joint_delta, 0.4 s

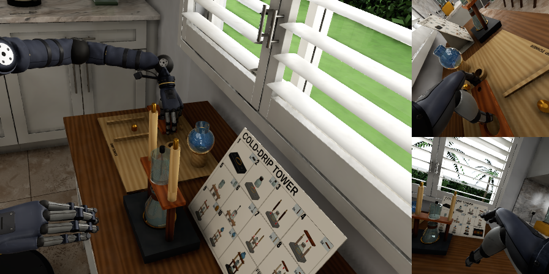R joints 67 66 -61 112 -93 25 -160, 578 -166 1040, 30 61 -73, 76 30 57, 96, tips 15 -12 123, 21 106 124, 4 106 125, -13 107 122, -28 104 102. L joints 24 76 -24 66 113 -73 -73, 468 568 819, 0 0 -100, -66 75 1, 77, tips 15 -1 124, 24 -93 126, 7 -93 126, -10 -41 57, -22 -41 52. Torso joints 613. Base. Camera 916 -548 1562, -21 81 -55, 94 31 10

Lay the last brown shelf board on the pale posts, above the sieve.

L502502501502500497504485t501478500i499512501m499511499r499498498l501500502 B500500500
